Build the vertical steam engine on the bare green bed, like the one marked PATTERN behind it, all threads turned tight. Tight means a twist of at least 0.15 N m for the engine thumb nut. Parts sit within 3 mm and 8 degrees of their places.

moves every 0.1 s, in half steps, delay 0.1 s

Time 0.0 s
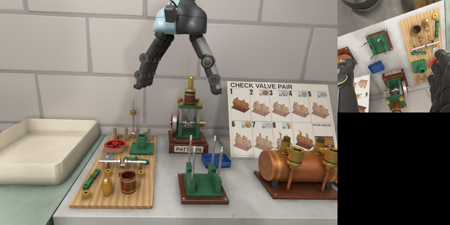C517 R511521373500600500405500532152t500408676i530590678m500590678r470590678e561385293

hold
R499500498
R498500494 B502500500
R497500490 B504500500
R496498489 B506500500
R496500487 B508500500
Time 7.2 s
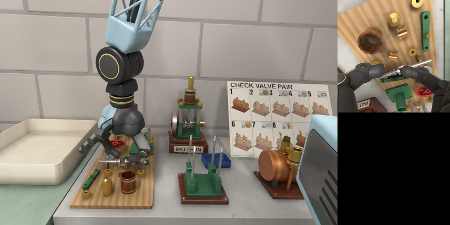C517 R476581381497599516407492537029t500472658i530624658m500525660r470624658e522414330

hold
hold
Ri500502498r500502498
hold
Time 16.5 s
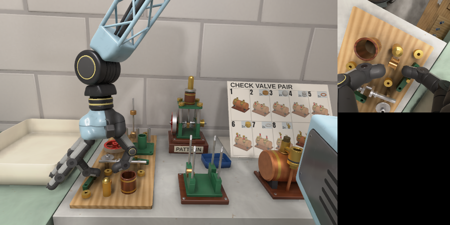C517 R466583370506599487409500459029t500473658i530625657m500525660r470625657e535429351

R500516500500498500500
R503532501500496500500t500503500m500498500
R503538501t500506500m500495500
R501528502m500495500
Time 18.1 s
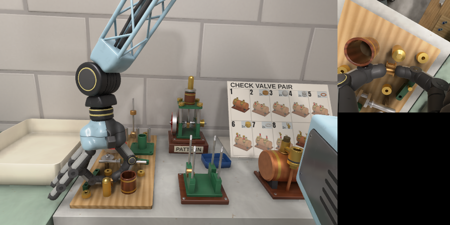C517 R466590370506599487410500457013t500476658i530625657m500512659r470625657e533434353

Ri500495504m500495498r500495504
Rt500505498i500495504m500494497r500495504
Ri500493506m500492496r500493506
Rt500505498i500492506r500492506
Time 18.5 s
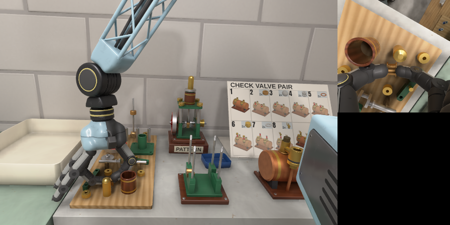C517 R466590370506599487410500457012t500478658i530618663m500513660r470618663e533434352

R500494500t500506497i500495504m500491495r500495504
R500466500
R502434499t500508496i500498501m500489494r500498501
R504410501500504500500i500499500m500488494r500499500
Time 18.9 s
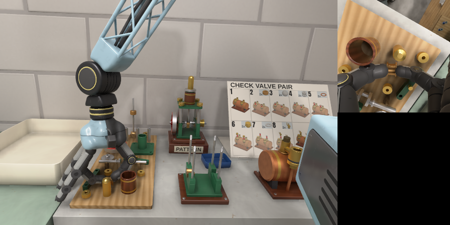C517 R466586370506599487410500457012t500478658i530613667m500513660r470613667e535429351

R508406499500512500500t500509496i500499501m500487493r500499501
R525426500500532500500i500494503r500494503
R542450501500554500500t500510495i500493504m500486492r500493504
R549470503498564501500
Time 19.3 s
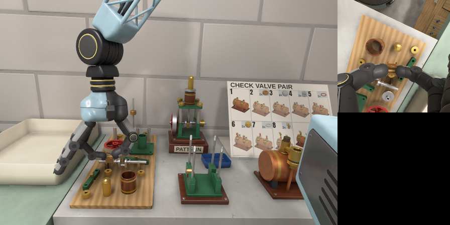C517 R470569370504599487404500472012t500478659i530607670m500513660r470607670e542416345

R549478503498566501500i500493504r500493504
R551484501498566501500
R550484499500564500500
R551482501500564500500i500496502r500496502
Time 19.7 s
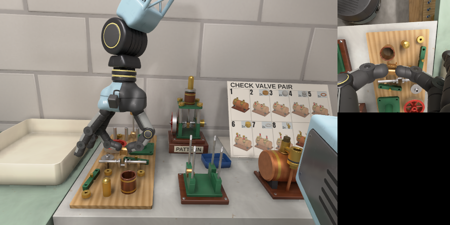C517 R480565370497599487402499520012t500478659i530600674m500513660r470600674e548407341

R549482501498564501500
R551484501498564501500
R551484501500564500500
R548482499499564498500
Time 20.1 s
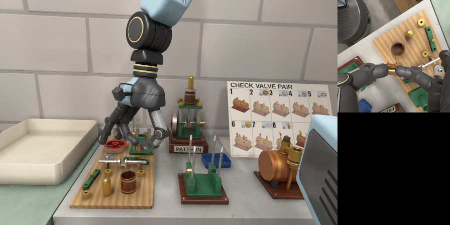C517 R490562370491599489422499562012t500478659i530597676m500513660r470597676e553400335

R548482499499564498500
R549484501500564500500
R549482501500564500500
R548482499500566500500
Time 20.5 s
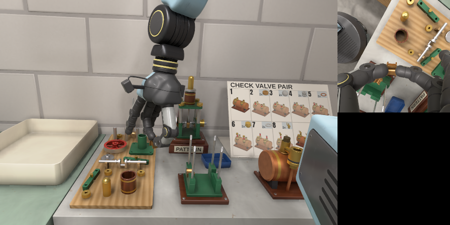C517 R500558371487599495459499591012t500478659i530597676m500513660r470597676e556393327

R548484499500566500500
R548484499500564500500
R549482501500564500500
R548482499500564500500
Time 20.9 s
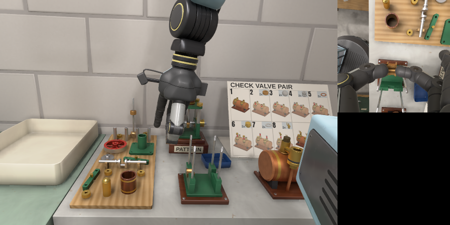C517 R510555371486599501506500600012t500478659i530597676m500513660r470597676e557387319

R547484497500564500500
R548484499500564500500
R547482502500564500500
R546484500499564498500
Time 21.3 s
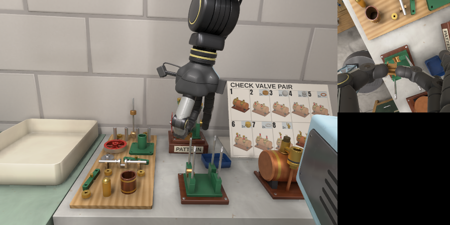C517 R520551371487599507551500586012t500478659i530597676m500513660r470597676e556383312

R546484500499566498500
R546484500499566498500
R547482502500564500500
R546484500500564500500
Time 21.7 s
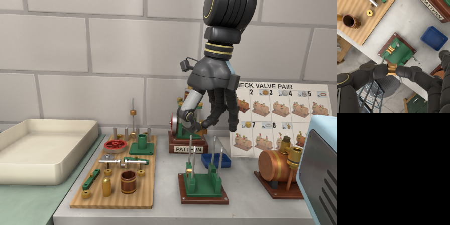C517 R530548371492599512585500553012t500478659i530597676m500513660r470597676e553380304

R546490500499564498500
R542512501501558497500
R536540501501548497500
R521568501499530498500
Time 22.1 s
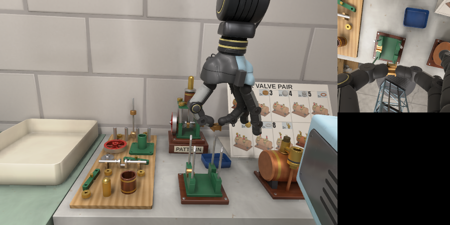C517 R539548371498599514599500511012t500478659i530597676m500513660r470597676e547381302

R507586502
R500594500
R500590500
R502574499
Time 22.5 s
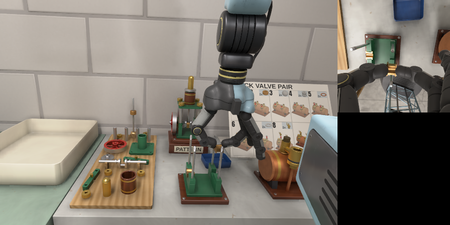C517 R541566372501599514600499502012t500478659i530597676m500513660r470597676e543392319

R499556498
R499532498
hold
hold
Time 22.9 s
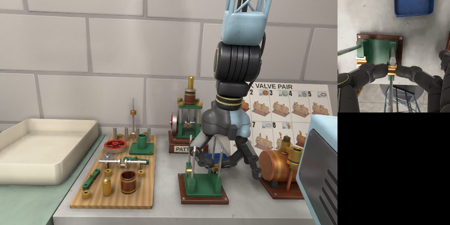C517 R541576372500599514600499503012t500478659i530597676m500513660r470597676e544397327

hold
hold
hold
R501500502501500502500
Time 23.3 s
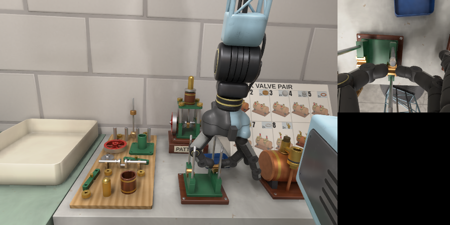C517 R541576371500599514600499503012t500478659i530597676m500513660r470597676e544397326

R502502506499500503500
R503506510497498503500
R501508510
R500508506499498503500
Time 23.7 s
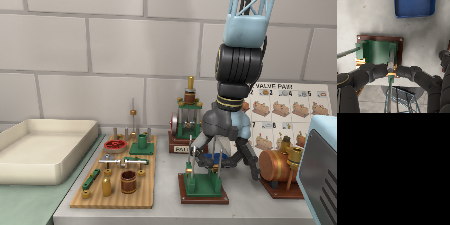C517 R541577373498599513600501504012t500478659i530597676m500513660r470597676e547398329

R501508502
R502510499
R500510500
R502510499
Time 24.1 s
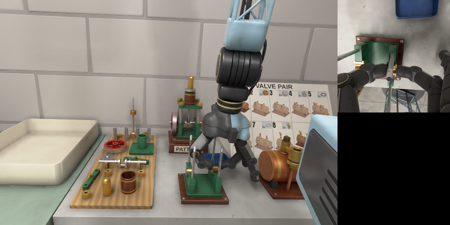C517 R541579373498599512600502504012t500478659i530597676m500513660r470597676e549399332

R502508499
hold
hold
hold
R500502500
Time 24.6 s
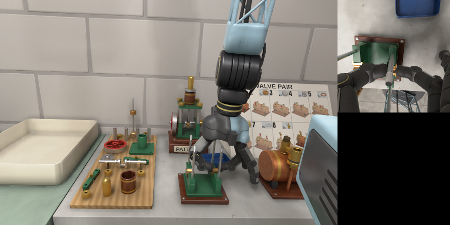C517 R541580373498599513600502504012t500478659i530597676m500513660r470597676e549400333

R500506500t500507497i500499500m500489494r500499500
R502508499t500502499m500496498
R502506499t500499500i500501500m500501500r500501500
Ri500501500r500501500
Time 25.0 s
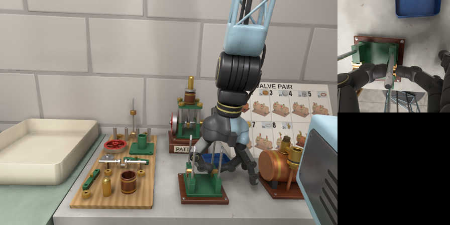C517 R541581373497599513600502504012t500477659i530597676m500513660r470597676e549400334

R500504500t500499500m500502500
Rt500498500m500502500
Rt500496500m500504500
Rt500494500i500509495m500508500r500509495
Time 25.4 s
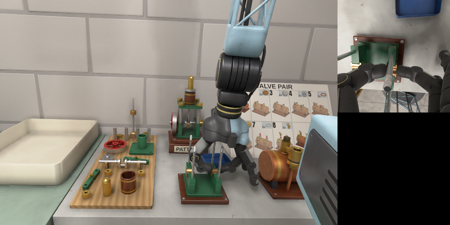C517 R541581373498599513600502504017t500475659i530597676m500515660r470597676e549401334

Ri500516491r500516491
Rt500500499i500520487r500520487
Rt500503499i500516488r500516488
Ri500510492r500510492
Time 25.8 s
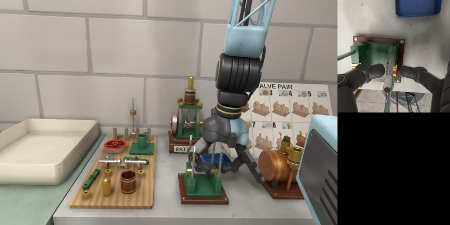C517 R541581373498599513600502504026t500473658i530616665m500522660r470616665e549401334

R500498500i500509492r500509492
Ri500508493r500508493
Ri500505496r500505496
R502498499i500504496r500504496
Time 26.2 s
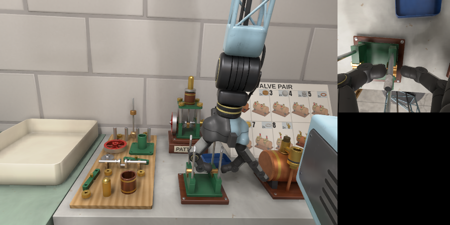C517 R541581373498599513600502504025t500475657i530623658m500522660r470623658e549401334

R502490499i500501499r500501499
R499464498i500501499
R499434498t500501500
R500414500
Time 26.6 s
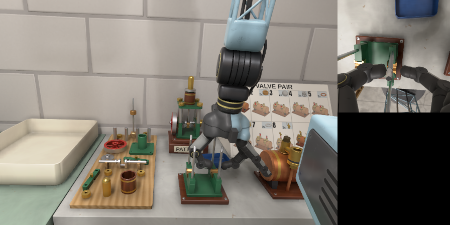C517 R541574373497599513600502504024t500475658i530625657m500522660r470625657e548395327

R498408501t500498500m500502500
R483410506t500495500m500506500
R461416508497500499500
R430442518496500499500
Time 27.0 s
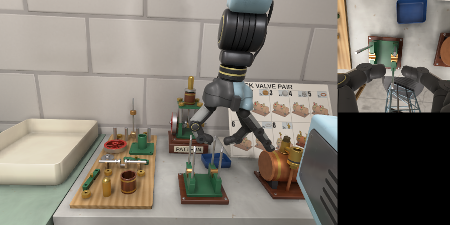C517 R537555374497599512600502504032t500471658i530625657m500527660r470624657e545385310

R404470527494500500500
R388492532494500500500
R386498530494500500500
R388500530494500502500
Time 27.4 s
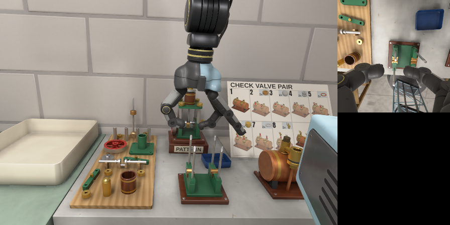C517 R516552380498600508600502504035t500470657i530625657m500528660r470624657e532390306

R388500530494500502500
R386502530494500502500
R386502530494500502500
R390506529495502504500
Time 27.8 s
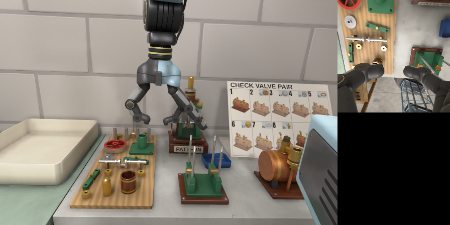C517 R492552386497600503600503503035t500470657i530625657m500528660r470624657e520398308

R398514529495502504500
R417540522497500503500
R440566517
R469586508499500503500
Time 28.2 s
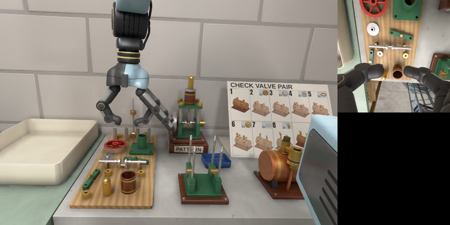C517 R474560391497600500600503502035t500470657i530625657m500528660r470624657e510410313

R490588503
R503576501
R504556499
R502530499
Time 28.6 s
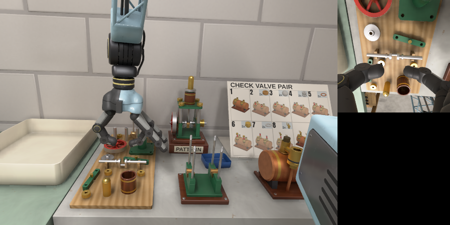C517 R473575391496600500600504502035t500470657i530625657m500528660r470624657e506420320

hold
hold
hold
hold
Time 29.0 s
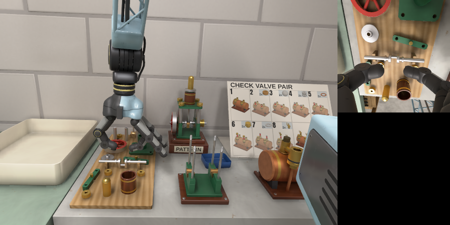C517 R473577391495600500600505502035t500470657i530625657m500528660r470624657e506421320

hold
R499518503
R497534503
R497542503
R499532503
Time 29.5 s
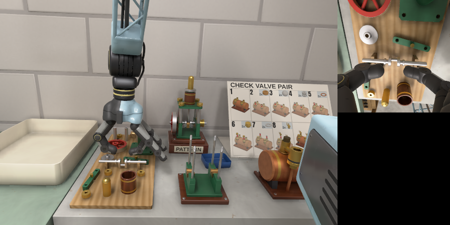C517 R472582392496600500600504502035t500470657i530625657m500528660r470624657e505425322

R503516501
hold
R502500499
Rt500503500m500498500
Rt500507500m500495500
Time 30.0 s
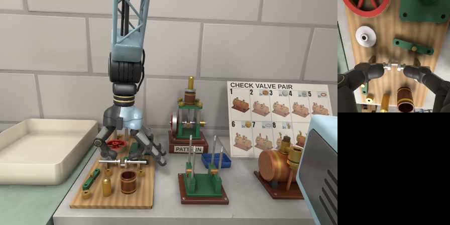C517 R472585392495600500600505502034t500471657i530625657m500528660r470624657e505426323

Rt500506500
Rm500495500
Rm500495500
Rt500502500m500495500
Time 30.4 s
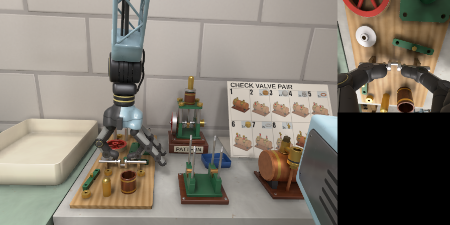C517 R472585392495600500600505502022t500476658i530625657m500522660r470624657e505426323

Rt500502500m500495500
Rt500503500m500500501
Rt500504500m500501500
Rt500504500
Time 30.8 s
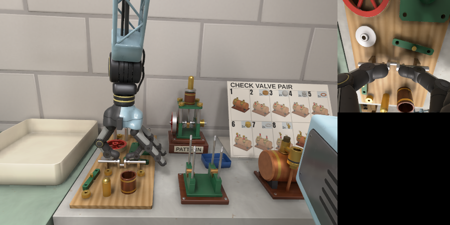C517 R472585392495600500600505502017t500479658i530625657m500519661r470624657e505426323

Rt500504500
Rt500504500
Rt500504500
Rt500504500
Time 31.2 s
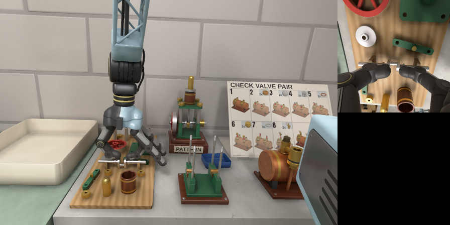C517 R472585392495600500600505502013t500483658i530625657m500520660r470624657e505426323

Rt500503500
Rt500503500
Rt500503500
Rt500503500
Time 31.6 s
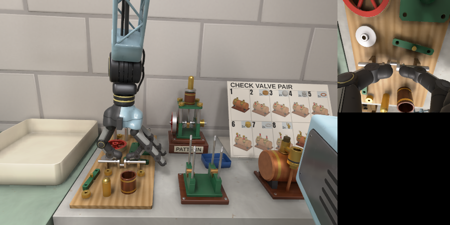C517 R472585392495600500600505502010t500487658i530625657m500520660r470624657e505426323

Rt500503500
Rt500503500
Rt500500499i500499501m500497499
Rt500503497i500495504m500490496r500496503
Rt500506495i500493506m500484492r500493506
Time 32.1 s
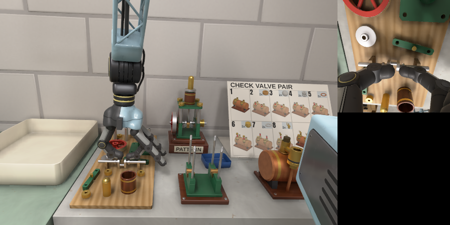C517 R472585392495600500600505502006t500490657i530624657m500519660r470624657e505426323

Rt500509494i500493506m500483491r500492506
Rt500509496i500492506m500487494r500492506
Rt500497503i500506495m500503504r500506494
Rt500498503m500501504
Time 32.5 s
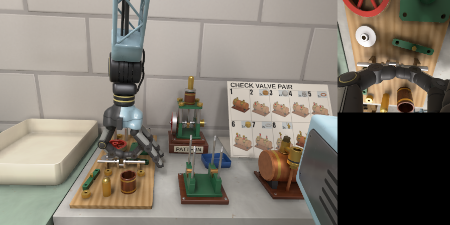C517 R472585392495600500600505502000t500493655i530615665m500511657r470615665e505426323

Rt500498502m500499503
Rm500497501
Rm500496500
Rt500502498m500497498r500501500
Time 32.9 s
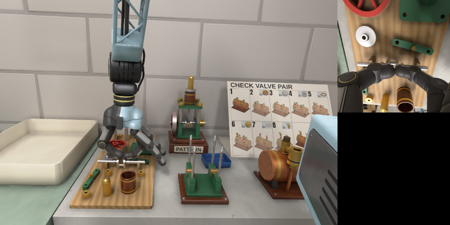C517 R472584392495600500600505502000t500490658i530624657m500511660r470624657e505426323

Rt500502498i500497503r500498502
Rt500502499i500495504r500496504
Ri500494505r500493506
Ri500495504r500494505
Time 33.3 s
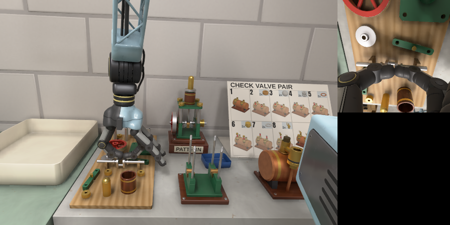C517 R472585392495600500600505502000t500490658i530620661m500510659r470622659e505426323

Rt500501499i500494504r500493506
Rm500498499r500493505
Ri500495503r500494504
Ri500497502m500499499r500497502
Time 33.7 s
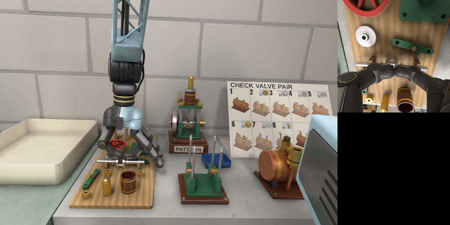C517 R472585392495600500600505502000t500490658i530614666m500510659r470613666e505426323

Rt500496500i500501499m500503500r500503498
Rt500486502i500508494m500512501r500509493
Rt500481501i500511492m500517501r500512491
Rt500482501m500516501
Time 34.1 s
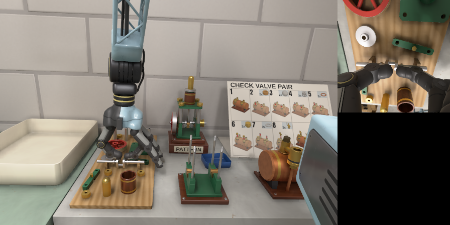C517 R472584392495600500600505502017t500480658i530619661m500520660r470620661e505426323

Rt500486501i500506495m500508500
Rt500490501r500501499
Rt500497500
Rt500501499
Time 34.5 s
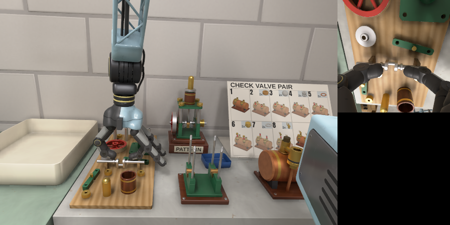C517 R472585392495600500600505502038t500467658i530625657m500528660r470623658e505426323

Rt500503499
Rr500502498
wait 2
R500484500
R500470500
R500462500
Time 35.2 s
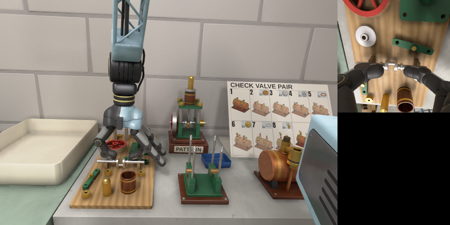C517 R472583392495600500600505502035t500470658i530625657m500528660r470623659e505424322

R502466499
R500478500
hold
hold
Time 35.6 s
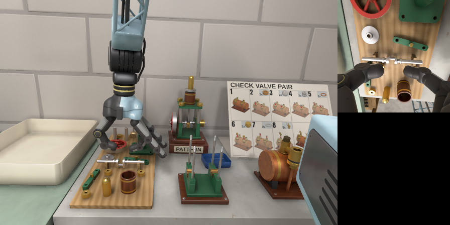C517 R472577392495600500600505502035t500470658i530625657m500528660r470623659e506421321

hold
R496516499
R491532499
R491540499
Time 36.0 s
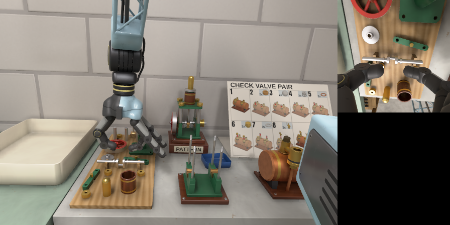C517 R472579392495600500600505502035t500470658i530625657m500528660r470623659e505424322

R496532499
R500516500
hold
R500500500
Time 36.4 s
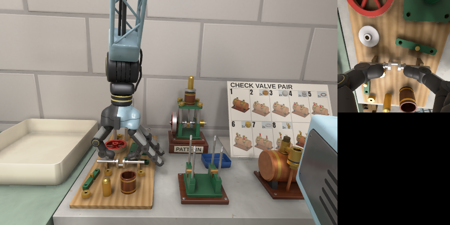C517 R471585392496600500600504502035t500470658i530625657m500528660r470623659e504427323

Rt500501500m500498500r500502498
Rt500504500m500495500
hold
Rt500504500m500495500
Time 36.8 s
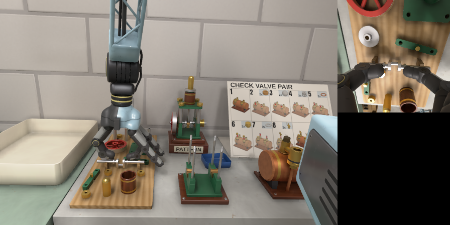C517 R471585392495600500600505502030t500471658i530625657m500525660r470622659e504427323

Rt500503500m500495500
Rt500503500m500495500
Rt500503500m500495500
Rt500504500m500501500
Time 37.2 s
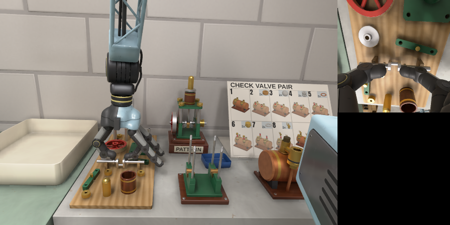C517 R471585392495600500600505502022t500475658i530625657m500520660r470622659e504427323

Rt500504500m500502500
Rt500504500m500502500
Rt500500499i500499501m500497499
Rt500504497i500495504m500489496r500500499
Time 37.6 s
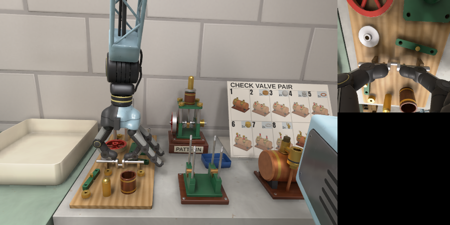C517 R471585392495600500600505502019t500479658i530625657m500521660r470622659e504427323

Rt500508495i500493506m500483492r500496503
Rt500511494i500492506m500481490r500493505
Ri500492506r500494505
Rt500513493i500492506m500480489r500496503
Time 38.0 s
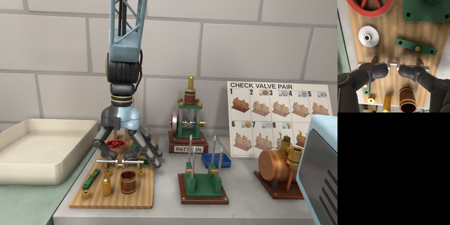C517 R471585392495600500600505502018t500478658i530617663m500519660r470612667e504427323

Ri500492505r500498501
Ri500492505r500498501
Ri500492505r500498501
R502494499i500492505r500495503
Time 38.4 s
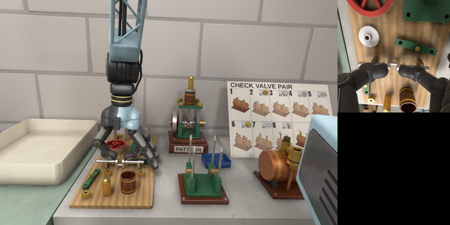C517 R471585392495600500600505502018t500478658i530607669m500519660r470608670e504427323

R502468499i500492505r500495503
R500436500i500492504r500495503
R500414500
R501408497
